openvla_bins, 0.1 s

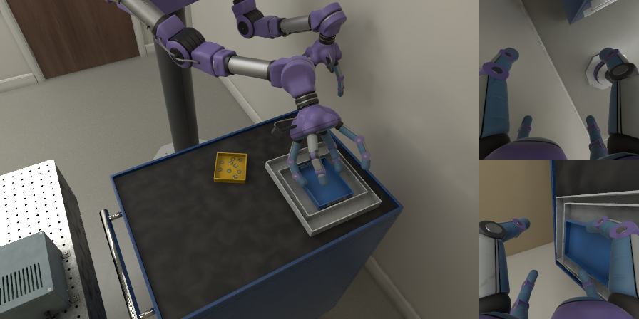R 238 34 901, 32 95 0, 45 -15 88, 147, tips 0 -86 179, 81 0 178, -2 80 178, -86 0 179. L 317 -322 1414, -1 65 76, -68 55 -48, 195, tips 0 110 179, 110 0 179, 0 -110 179, -110 0 179. Camera 1756, 2 -65 -76

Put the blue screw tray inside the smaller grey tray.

128 129 129 128 128 128 172 128 128 128 128 128 128 128 128 128 128 128 128 128 128 128 128 128 128 255 128 128 128 128 128 128 128 128 128 128 128 128
